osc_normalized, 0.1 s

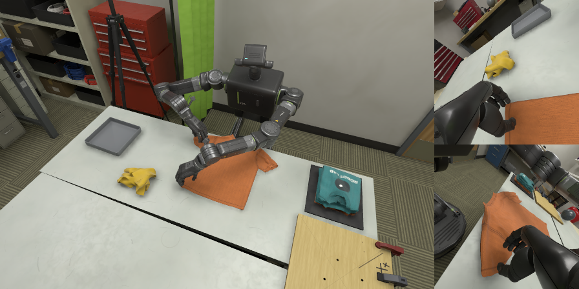R 416 -187 51, 0 0 -100, 9 100 0, 34, tips 15 23 124, 21 71 125, 4 72 126, -13 72 122, -28 74 109. L 691 -113 50, 0 0 -100, -40 91 0, 32, tips 15 -23 124, 21 -70 125, 4 -71 125, -13 -71 122, -27 -73 110. Base. Camera 1280 261 1026, -63 -25 -73, -39 92 2

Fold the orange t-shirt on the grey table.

[0.001, -0.002, -0.035, 0.000, 0.000, 0.000, 0.29, 0.000, 0.000, 0.000, 0.000, 0.000, 0.000, 0.000, 0.000, 0.000, 0.000, 0.000, 0.000, 0.000, 0.000, 0.000, 0.003, -0.008, -0.027, 0.000, 0.000, 0.000, 0.33, 0.000, 0.000, 0.000, 0.000, 0.000, 0.000, 0.000, 0.000, 0.000, 0.000, 0.000, 0.000, 0.000, 0.000, 0.000, 0.000, 0.000, 0.000]
